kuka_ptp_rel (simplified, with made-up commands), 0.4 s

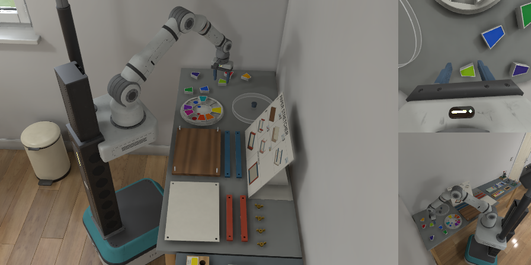R joints -10 53 83 0 43 -25, 676 107 69, 0 0 -100, -57 82 0, 62. Torso joints 556. Base. Camera -451 -1340 1414, 41 60 -69, 83 -55 1

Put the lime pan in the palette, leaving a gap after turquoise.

PTP_REL {A1 -1.83, A2 6.68, A3 -10.77, A4 0.11, A5 4.31, A6 -4.65}
